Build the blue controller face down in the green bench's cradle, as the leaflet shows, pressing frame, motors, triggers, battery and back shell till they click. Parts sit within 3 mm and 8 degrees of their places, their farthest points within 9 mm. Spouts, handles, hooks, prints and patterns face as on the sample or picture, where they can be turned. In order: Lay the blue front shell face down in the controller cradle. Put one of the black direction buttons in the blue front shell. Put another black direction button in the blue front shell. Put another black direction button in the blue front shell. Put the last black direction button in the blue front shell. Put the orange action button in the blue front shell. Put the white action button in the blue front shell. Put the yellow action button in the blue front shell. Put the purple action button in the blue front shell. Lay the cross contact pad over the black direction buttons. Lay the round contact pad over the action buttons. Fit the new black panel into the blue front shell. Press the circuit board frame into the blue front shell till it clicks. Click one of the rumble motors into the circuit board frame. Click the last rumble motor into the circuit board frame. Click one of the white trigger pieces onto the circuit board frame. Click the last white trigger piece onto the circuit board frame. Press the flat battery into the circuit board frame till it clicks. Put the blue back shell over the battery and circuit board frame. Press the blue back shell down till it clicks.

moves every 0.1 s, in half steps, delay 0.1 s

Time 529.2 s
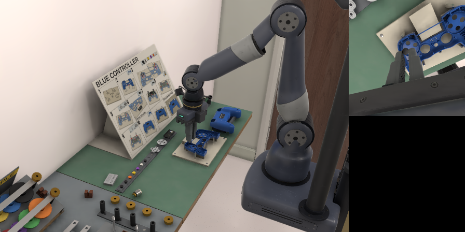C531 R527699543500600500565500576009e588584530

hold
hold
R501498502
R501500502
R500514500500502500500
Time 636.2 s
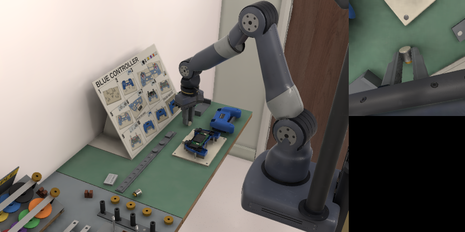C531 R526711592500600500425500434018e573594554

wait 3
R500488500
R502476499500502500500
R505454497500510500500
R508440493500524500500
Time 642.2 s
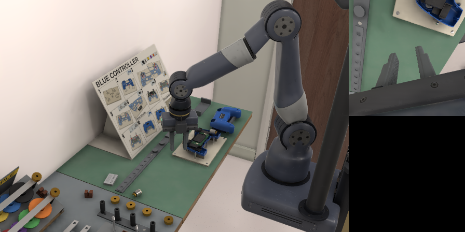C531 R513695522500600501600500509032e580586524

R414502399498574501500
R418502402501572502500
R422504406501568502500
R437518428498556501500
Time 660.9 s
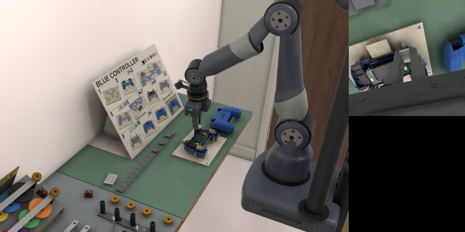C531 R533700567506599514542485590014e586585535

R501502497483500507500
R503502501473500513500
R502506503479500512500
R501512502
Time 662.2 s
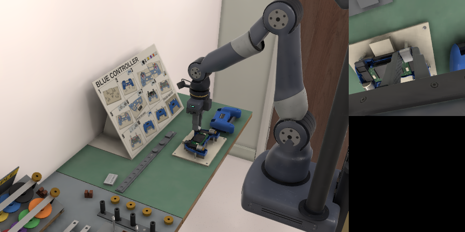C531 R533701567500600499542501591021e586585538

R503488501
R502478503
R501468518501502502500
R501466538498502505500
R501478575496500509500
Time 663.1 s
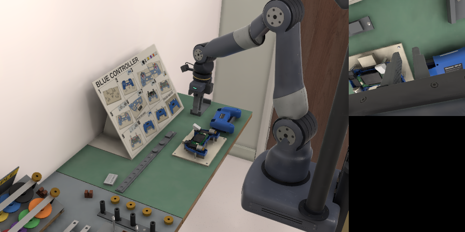C531 R533694589491599496543508590021e587586545

R501506625495502516500
R498506625497502515500
R493508623496502514500
R473510616496502514500
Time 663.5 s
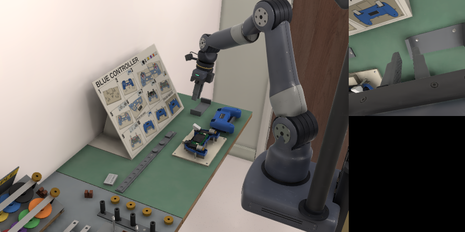C531 R533696616480598492542516589021e584593562

R449514602497502511503
R420516583498502505500
R401518560500502504500
R391520542
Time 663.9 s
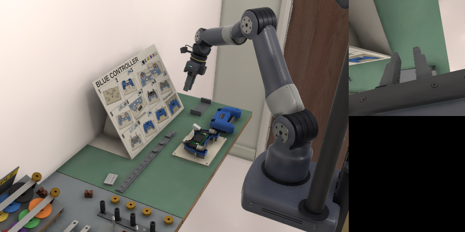C531 R523698640472595489542522588024e577607580

R397518532
R408516524
R426512516
R450506509
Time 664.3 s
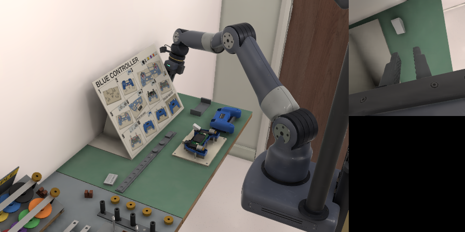C531 R501703648471595489542523588024e564623588

R471502505
R488500502
R496500500
hold
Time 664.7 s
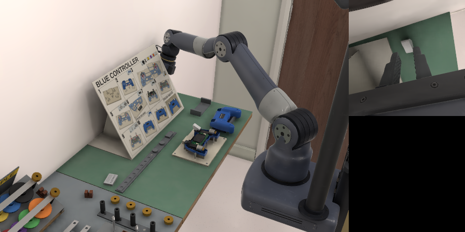C531 R493704650471595489542523588024e559631590

hold
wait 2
R502496499
hold
hold
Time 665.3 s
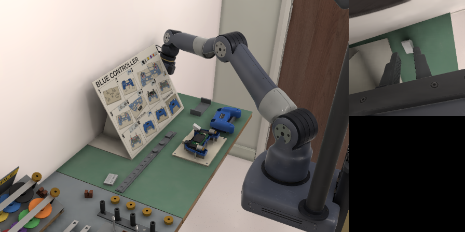C531 R493704650471595489542523588024e559631590

hold
R495514498505500497500
R487528498509500495500
R490532499509502495500
R500524500507502496500
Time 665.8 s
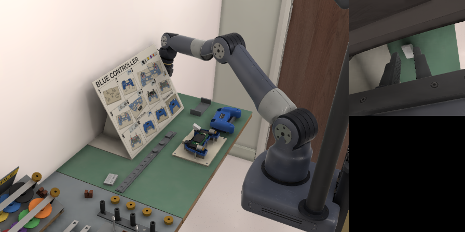C531 R491708649473596493543518589024e558632589

R502512499
R501504497
hold
hold
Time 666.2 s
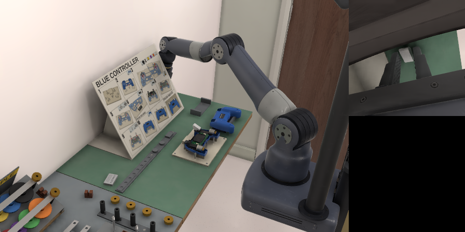C531 R491711649475597495544516589024e557632589

R502498499500500500483
hold
hold
hold
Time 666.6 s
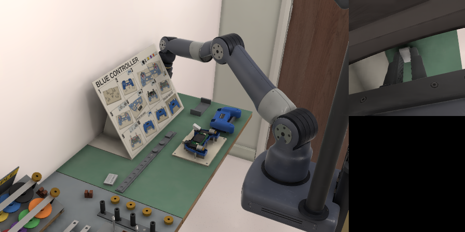C531 R491711649475597495544516589014e557632589

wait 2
R503488501497500502500
R509476500495500503500
R526462497493498504500
R548454492491498505500
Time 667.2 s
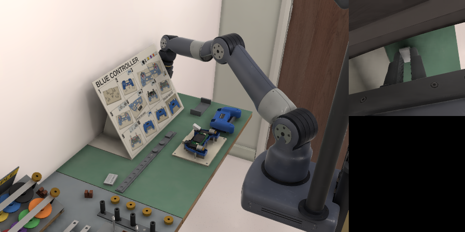C531 R492709650474596493543518588014e558632589

R584458478
R611466465
R623472457
R620474449
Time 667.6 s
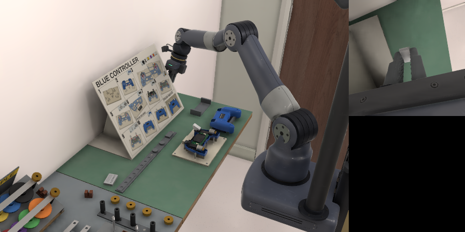C531 R508700645471595490542522588014e569616585

R602476425501500497500
R578478402504500495500
R539482382507498496500
R509488372507498496500
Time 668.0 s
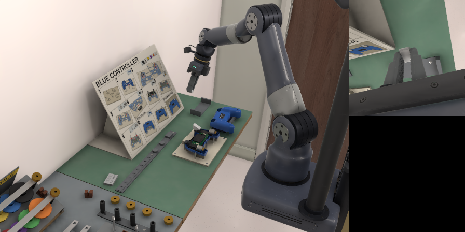C531 R530696630472596492543520588014e582598571

R492490367506500494500
R487490365508500493500
R487492365509498495500
R487492365507498496500
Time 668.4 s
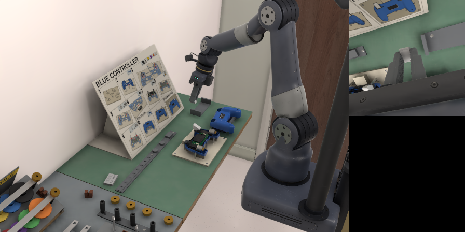C531 R530693601476597497543513589014e588588550

R487492370507500496500
R484492369507500496500
R485490371507498496500
R486492380507498496500
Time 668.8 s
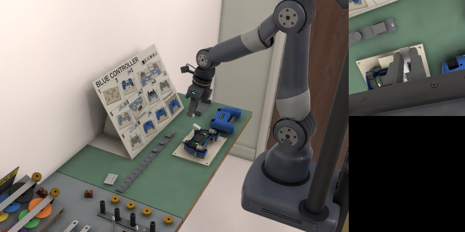C531 R527692572479598504543506590014e595583534

R488498397505500497500
R490504421503500498500
R493514451
R496518477
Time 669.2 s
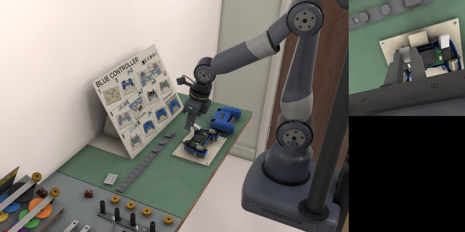C531 R524692549481598509543500590014e599582528

R500514491
R499504498500500500500
R501500502
hold
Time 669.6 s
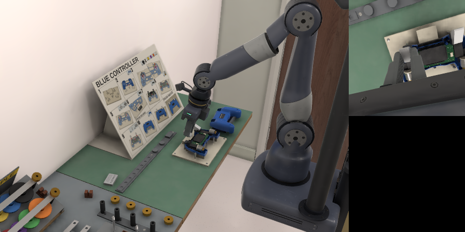C531 R524694546481598509542500591014e597582528

hold
hold
hold
R499500503
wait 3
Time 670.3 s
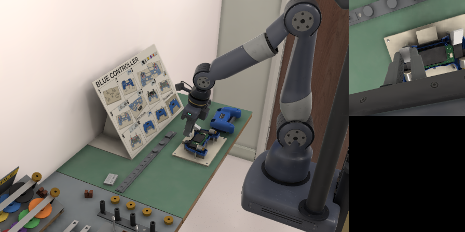C531 R523695546481598509542500591014e597582528

R501514497485498506500
R501528497471498514500
R498526501479498512500
R499520503
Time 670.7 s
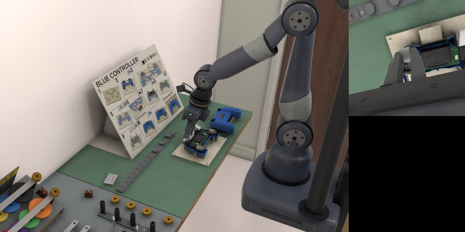C531 R523698546476597498541512590014e595583529

R502510503498500501500
R505504504502502499500
R504502503516502491500
R500502500527502487500
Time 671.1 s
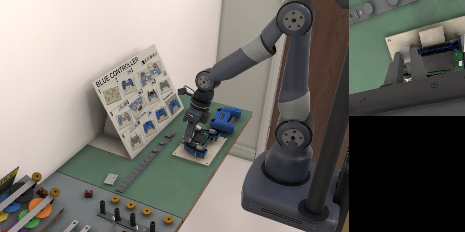C531 R524700547475597495541515590014e593583531

R500506500522502490500
R500512500
R502512499
hold
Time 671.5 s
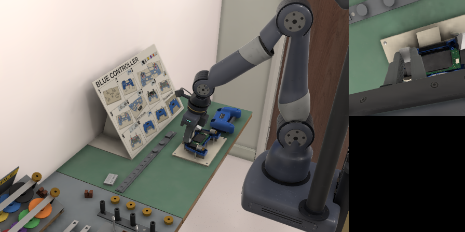C531 R523701546481598509543500590014e591583529

hold
R502506499
R502502499500500500510
R502500499500500500507
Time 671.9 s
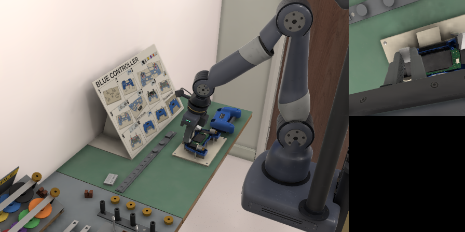C531 R523701546481598509543500590014e592583529

hold
hold
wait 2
R501490502
R497478499
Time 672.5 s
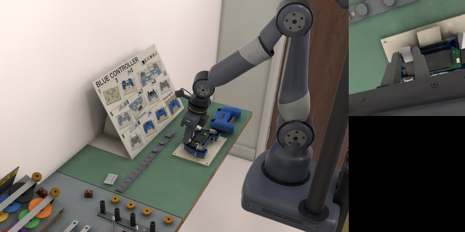C531 R523701546481598509543500590021e592583529

R485466490499510498500
R467462477498522497506
R438474459497540495500
R411488439496556493500
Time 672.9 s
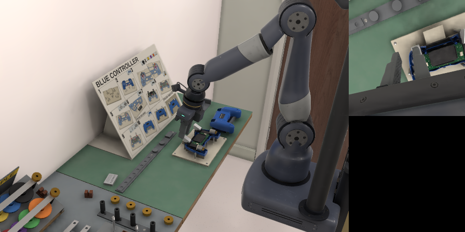C531 R518694543484598510553500585026e593583528

R399498430493566492500
R398500428493568495508
R398500428491568496500
R398500428489566497500
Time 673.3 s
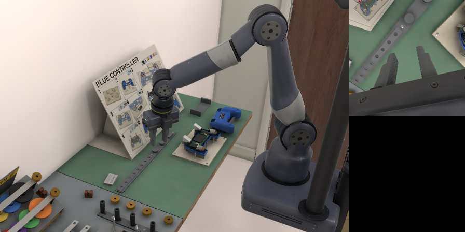C531 R496693527494599511587499550035e573589525

R399500430490566499500
R399502430491568500509
R403508433491566500500
R413516439490558503500
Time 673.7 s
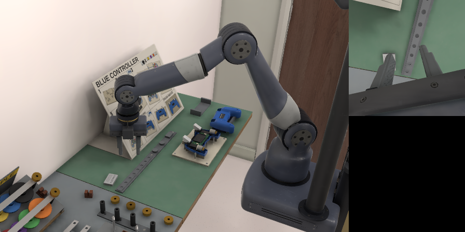C531 R474693512501600505600499501044e553601519

R437534457493542504500
R463546475495526503500
R483542489
R495528498499504503500
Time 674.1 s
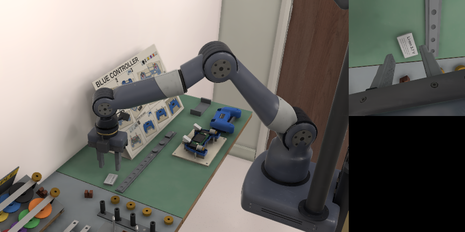C531 R461702503501600500596499474044e540613515

R501514502
hold
hold
hold
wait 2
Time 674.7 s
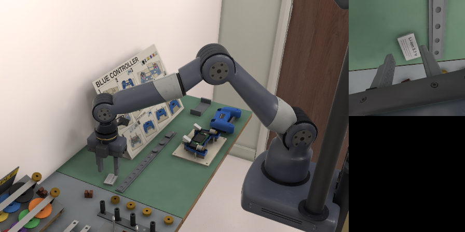C531 R461705503500600500596500473044e539615515

R503496501
hold
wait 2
R508516498500496500500
R512532498500492500500
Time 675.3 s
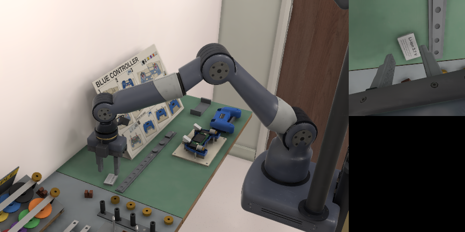C531 R461705503500600500596500473044e539615515

R509532500
R504524500500498500500
R503514501
R503506501
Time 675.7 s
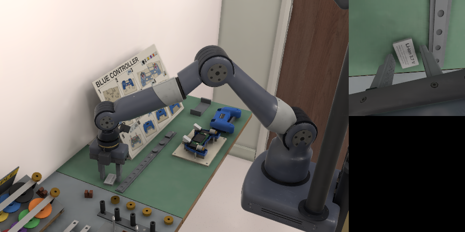C531 R462711502500600500597500477044e538616514

hold
hold
R501498502500500500476
hold
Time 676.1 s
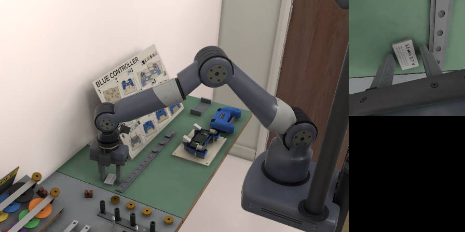C531 R462712503500600500597500477043e537617514

R503498501
hold
hold
hold
R503486501
